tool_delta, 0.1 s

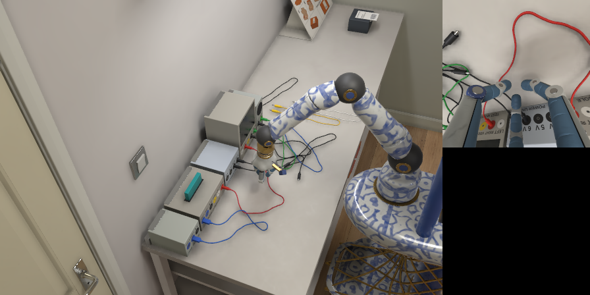R 55 1397 1220, -5 99 15, -97 -1 -24, 21, tips 0 -18 147, 16 9 147, -16 9 147. Base. Camera 2287, -6 71 70, 100 8 0

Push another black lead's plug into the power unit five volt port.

R482444512508516566501t500500500i500500500m500500500 B500500500
